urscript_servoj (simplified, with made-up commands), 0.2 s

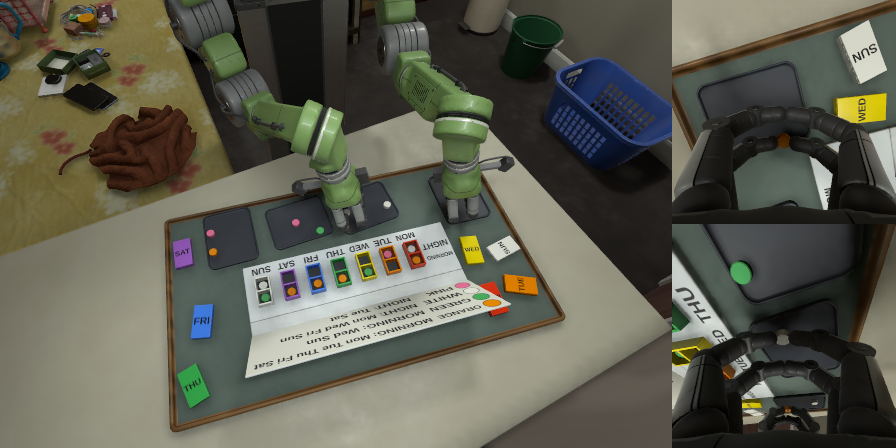R joints -23 -7 42 87 135 147 -20, 444 24 29, 5 27 -96, -99 16 0, 10, tips 18 -14 130, 18 13 131, -18 6 130, -18 -6 130. L joints -3 -24 75 61 111 137 -70, 480 247 31, 7 27 -96, 96 -27 -1, 0, tips 18 8 131, 18 -6 131, -18 -14 130, -18 14 130. Torso joints 640. Base. Camera 810 -107 666, -48 12 -87, 23 97 0
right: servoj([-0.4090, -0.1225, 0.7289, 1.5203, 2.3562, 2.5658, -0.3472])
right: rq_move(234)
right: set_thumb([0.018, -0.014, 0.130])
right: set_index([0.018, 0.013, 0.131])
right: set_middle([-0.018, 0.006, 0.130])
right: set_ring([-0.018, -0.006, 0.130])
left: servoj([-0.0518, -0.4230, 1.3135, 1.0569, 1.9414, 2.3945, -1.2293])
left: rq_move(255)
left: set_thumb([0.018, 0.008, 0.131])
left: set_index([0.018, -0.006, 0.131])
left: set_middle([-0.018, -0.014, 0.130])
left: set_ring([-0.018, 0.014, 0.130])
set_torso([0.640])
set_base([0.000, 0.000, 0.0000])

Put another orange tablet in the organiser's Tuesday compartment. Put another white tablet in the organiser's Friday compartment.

right: servoj([-0.3344, -0.0783, 0.7517, 1.4859, 2.3413, 2.6033, -0.3522])
right: rq_move(255)
right: set_thumb([0.018, -0.010, 0.129])
right: set_index([0.018, 0.008, 0.129])
right: set_middle([-0.018, 0.004, 0.129])
right: set_ring([-0.018, -0.004, 0.129])
left: servoj([-0.1506, -0.2824, 1.3173, 0.9192, 1.8387, 2.4909, -1.1511])
left: set_thumb([0.018, 0.006, 0.130])
left: set_index([0.018, -0.001, 0.129])
left: set_middle([-0.018, -0.011, 0.129])
left: set_ring([-0.018, 0.011, 0.129])
